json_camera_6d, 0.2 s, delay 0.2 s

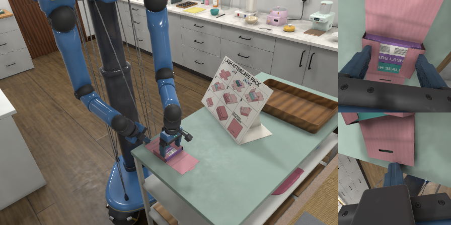R -110 137 1338, 47 40 79, -53 84 -12, 0. L 5 168 1244, -5 74 67, -71 44 -54, 84. Base. Camera 897, -8 -81 -58
{"right": {"position": [-0.110, 0.137, 1.338], "rotation": [0.709, 0.362, -0.606, -0.530, 0.840, -0.118], "gripper": 0.000}, "left": {"position": [0.005, 0.168, 1.244], "rotation": [0.701, 0.499, -0.509, -0.712, 0.443, -0.545], "gripper": 0.084}, "base": [0.000, 0.000, 0.000]}

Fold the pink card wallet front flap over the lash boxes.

{"right": {"position": [-0.102, 0.127, 1.318], "rotation": [0.708, 0.361, -0.607, -0.529, 0.840, -0.118], "gripper": 0.000}, "left": {"position": [0.006, 0.172, 1.249], "rotation": [0.706, 0.500, -0.501, -0.707, 0.454, -0.542], "gripper": 0.084}, "base": [0.000, 0.000, 0.000]}
